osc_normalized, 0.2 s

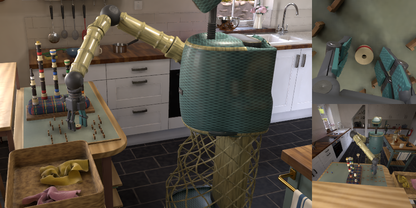R 743 28 31, 0 0 -100, -80 -59 0, 57. Base. Camera 724 1599 741, -22 -91 -36, -97 23 1

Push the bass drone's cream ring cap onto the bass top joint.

[0.001, -0.002, -0.002, 0.000, 0.001, -0.014, 0.69, 0.000, 0.000, 0.000]
